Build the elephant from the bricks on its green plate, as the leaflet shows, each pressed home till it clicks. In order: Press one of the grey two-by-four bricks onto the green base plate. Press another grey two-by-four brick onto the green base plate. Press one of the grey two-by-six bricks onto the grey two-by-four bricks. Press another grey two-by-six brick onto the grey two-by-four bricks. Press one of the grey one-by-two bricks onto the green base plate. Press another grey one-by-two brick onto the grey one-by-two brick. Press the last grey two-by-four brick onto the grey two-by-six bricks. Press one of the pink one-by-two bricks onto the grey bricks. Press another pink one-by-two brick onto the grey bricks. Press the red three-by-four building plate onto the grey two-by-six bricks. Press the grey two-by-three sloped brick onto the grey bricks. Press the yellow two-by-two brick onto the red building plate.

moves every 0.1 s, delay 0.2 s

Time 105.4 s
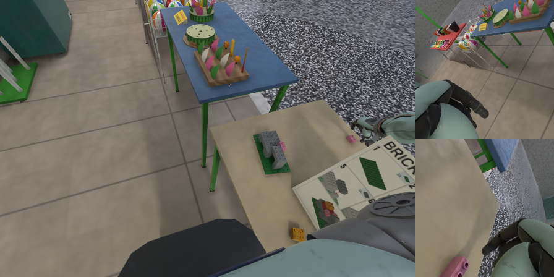C556 R654642355532595504488500599032t512509605i513570605m505536562e626547284 L384549277500600500499500400028t513489604i513433605m505463562e375540190

R500500500t500504500i500495500
hold
Rt500504500i500496500
Rt500504500i500496500
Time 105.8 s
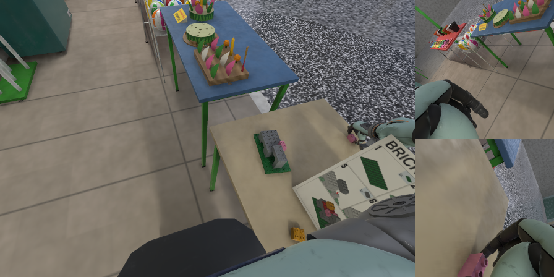C556 R654647354532595504488500599021t513516605i513562605m505536562e626551284 L384548277500600500499500400028t513489604i513433605m505463562e375540190

Rt500505500i500495500
Rt500504499i500496499
Rt501510498i501491498m500500498
Rt501516496i502485496m500500497
R498498499500499500500i502485496
R490494494499494501500t501517495i502483495m500500497e497487504
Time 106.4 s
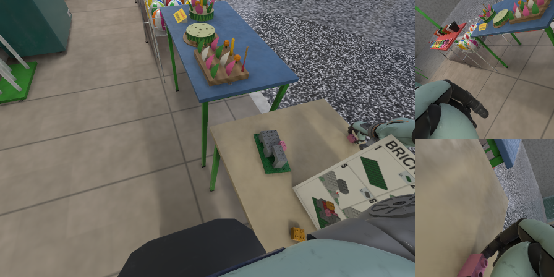C556 R654647354532595504488500599016t513519605i513559605m505536561e626551284 L384548277500600500499500400028t513489604i513433605m505463562e375540190

R483489487496488502500m500500497e497476505
R479486482495485503500e497472502
R469485477493478504500t501516496m500500497
R460483474491471505500
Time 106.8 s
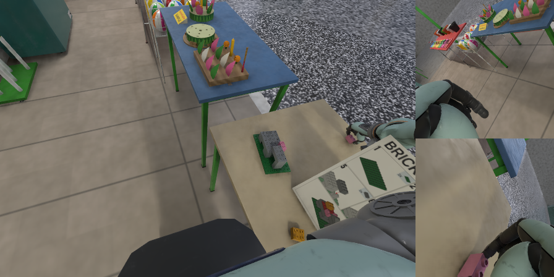C556 R649645352530595504475503597015t513520604i512558605m505536557e625544286 L384549277500600500499500400028t513489604i513433605m505463562e375540190

R456484475490468507500
R456485479490468507500m500501498
R457486485491467507500
R458486489493467507500
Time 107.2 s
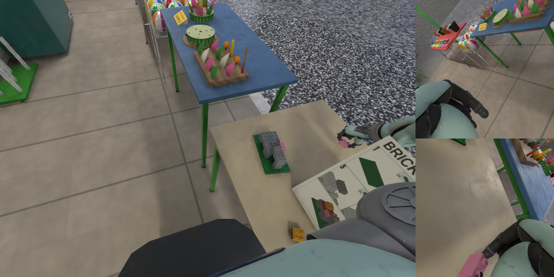C556 R632639343521598504437510577015t512520604i512558605m505536555e624534284 L384550277500600500499500400028t513489604i513433605m505463562e375540190

R459485493494467507500
R459485496494466507500
R459486499495466507500
R460486501497466507500
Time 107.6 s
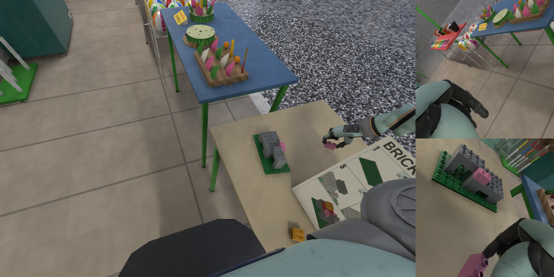C556 R615634339512599503410509542016t512520604i512558605m505537553e624533284 L384549277500600500499500400028t513489604i513433605m505463562e375540190

R461486503498466507500
R462486504498466507500
R464487504499466507500
R466488504500467507500e484506525
